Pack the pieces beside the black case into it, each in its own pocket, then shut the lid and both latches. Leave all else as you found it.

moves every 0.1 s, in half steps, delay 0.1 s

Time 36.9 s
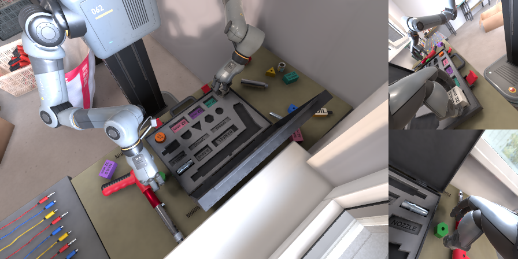C563 R455676297500600501543500410047t516515623i526579624m506579624r487540567e363654349 L517678390499600501577500563038t517481623i526427624m506427624r486457556e523628489

R507538502t500504500i500497500m500498500 L500516500
R503534501t500506500i500495500m500496500 L500514500
R499526503m500496500 L500510500
R498514501t500504500i500496500m500496500 L500506500
R499508498t500504500i500496500m500496500
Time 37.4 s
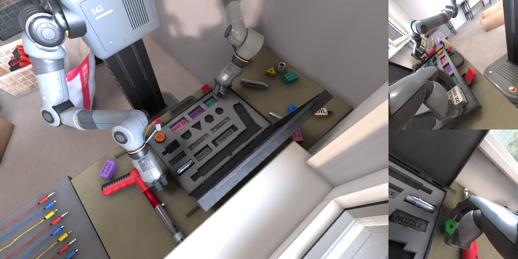C563 R456683298500600501544501410037t516520624i526574624m506574624r487540567e362655352 L517682390499600501577500564038t517481623i526427624m506427624r486457556e522629489

Rt500504500i500496500m500496500
R500502500t500504500i500496500m500496500
R500502500t500499500i500501500m500496500
Rt501503499i500499500m500499500
R500502500t501509498i500497499m500498499r500500498
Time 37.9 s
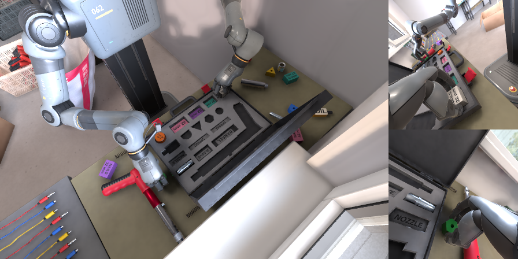C563 R456684297501600501544500410032t517522624i526571625m506570624r487540567e362655352 L517682390499600501577500564038t517481623i526427624m506427624r486457556e522629489

Rt501515497i500494499m500496499r500500497
Rt501514497i499493499m500495498r500500497
Rm500494498r500500497
R500498500t501513497r500500497 Lt501489498i500505499m500505499
R500488500r500500497 L500498500t500496500i500502500m500502500
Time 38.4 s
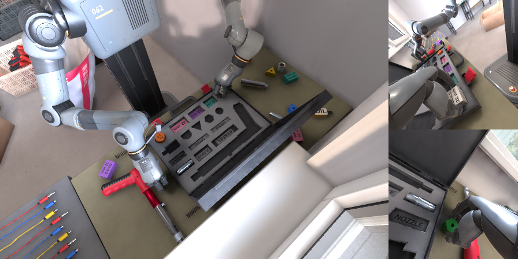C563 R456684297501600501544500410029t516524623i526570625m506570624r487541562e362655352 L517682390499600501577500564038t517481623i526427624m506427624r486457556e522629489

R501470502r500500497 Lt500501500i500499500m500499500
R505448507500496500500 L500496500t500501500i500499500m500499500
R510434515500490500500t502513497r500501497 L500496500t500502500i500498500m500498500
R527444537500478500500 L500492500t500502500i500498500m500498500
R544464558500466500500 L500486500i500498500
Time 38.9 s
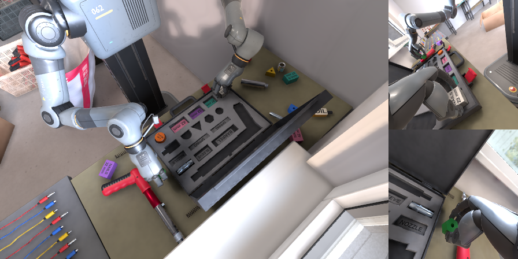C563 R459671302501600501552500415029t516524623i526570625m506570624r487541558e365654348 L517681390499600501577500564043t517484624i526424625m506424625r486457556e522629489

R561484579501452502500r500501499 L500480500t500507500i501493500m500493500r500502504
R572496592500444500500 L504474499t500512500i501487500m500487500r500501505
R574500598500440500500e527494481 L517466493500498500500t500516500i502484500m500483500r500501505
R575500600500438500500 L533464485501496502500t500517500i502483500m500482500r500501506
R578500601502438499500 L558476473501492502500i501489500r500501505
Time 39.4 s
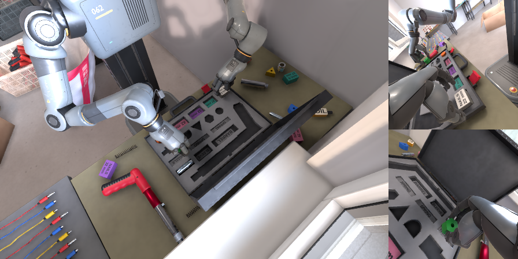C563 R478669326500600500588500452029t516524623i526570625m506570624r486542557e372653344 L521673388499600501576500565080t516502624i528405625m506405625r487459563e525627487

R580502600502438499500 L582490464500490500500r500501504
R577502599502440499500 L597498458500490500500i500499500
R574502598502440499500 L605500455500488500500
R563504580502450499500 L606498452499488498500
R550510562501460497500 L608498452499488498500
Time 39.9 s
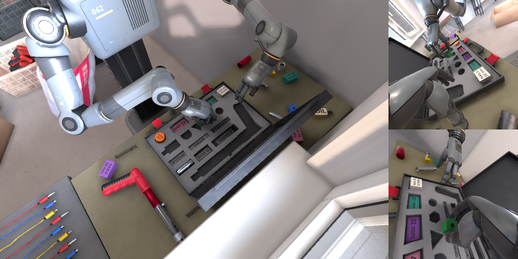C563 R498670352499600500600501505029t516524623i526570625m506570624r486542557e389650340 L547672377498600501569500572091t516507624i528400625m506399625r487460566e531627471

R530526540501476497500 L606498452499486498500
R514538520502488499500 L604502453499486498500
R505534507 L595510457499488498500
R500522500 L581516464499490498500
R500512500 L555520476
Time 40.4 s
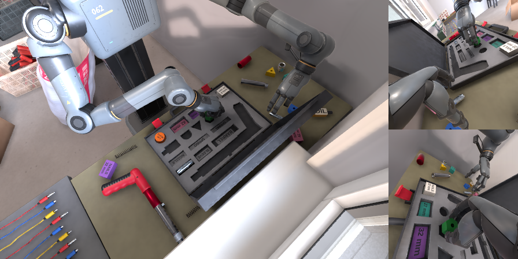C563 R502677358500600500599500517029t516524623i526570625m506570624r486542557e392651341 L574674365497600501561501580091t516507624i528400625m506399625r487460566e535623447

R500506500 L534518487500496496500
L515512494
R498500501 L504504499
hold
hold
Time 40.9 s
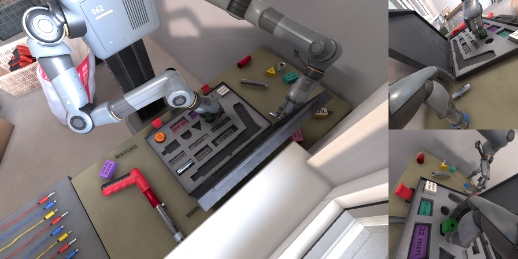C563 R502678358500600501599500517029t516524623i526570625m506570624r486542557e392651341 L578676363499600501559500581091t516507624i528400625m506399625r487460566e535622442

hold
R498504501500502500500 L497512503
R498508501 L492524507
R499512503 L492534507500502500500
R498514501 L495536504
R500516500 L496534501
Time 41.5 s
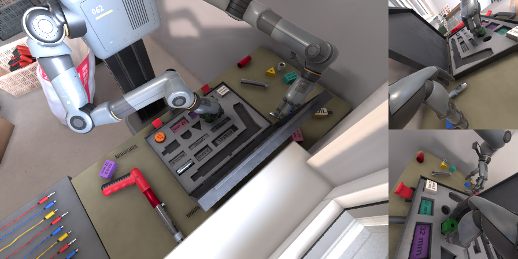C563 R502680358500600500599500516029t516525623i526570625m506570624r486542557e391652342 L577682364499600501560500580091t516507624i528400625m506399625r487460566e533625443

R498514501 L497528499
R498508501 L500518500
L500508500t500497500i500503500m500503500
L497502499t500492500i499508500m500508500
R500500500 Lt500489500i499512500m500512500
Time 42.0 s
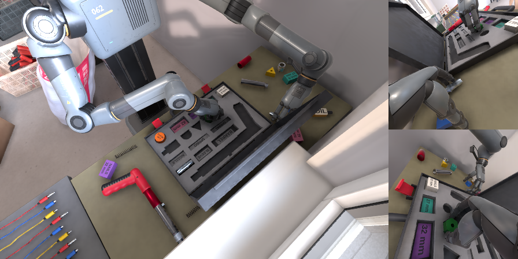C563 R502682358500600501599500516029t516525623i526570625m506570624r486542557e391652342 L577687364499600501560500580087t517505624i528402625m506401625r487460566e533626442

L497500497t500490500i499511500m500512500
Lt500489500i499511500m500512500
L499500496t500489500i499511500m500512500
L499500496t500490500i499511500m500512500
L497500497t500491500i499510500m500511500
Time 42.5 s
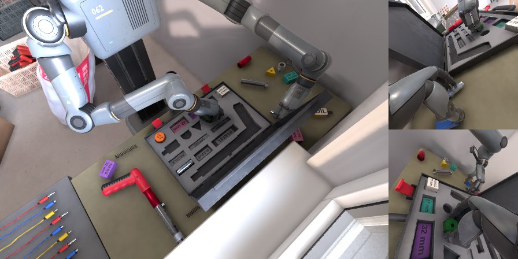C563 R502682358500600501599500516029t516525623i526570625m506570624r486542557e391652342 L576688363499600501560500580051t517488624i527421625m506420625r487460566e532626441

L497498497t500491500i499505500m500505500
L497500497t500500499
L497500497t500495499i500505499m500505499r500500499
Ri499492498r500501500 L499500496t501490498i499508499m500507498r500500497
L499500496t500501500i500501500m500501500r500500501
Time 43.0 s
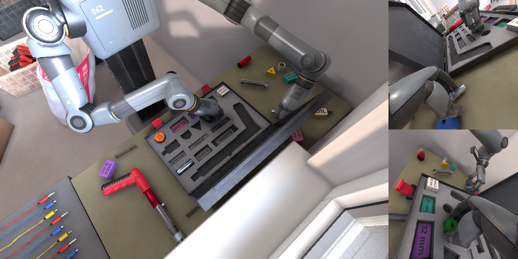C563 R502682358500600501599500516029t516525623i526570625m506570624r486542557e391652342 L575688362499600501560500580032t517479623i526430624m506430624r487460566e532626441

Lt500501501m500497501
L497498499i500496500r500500502
L497498497i500498500
L497500497
L497500497
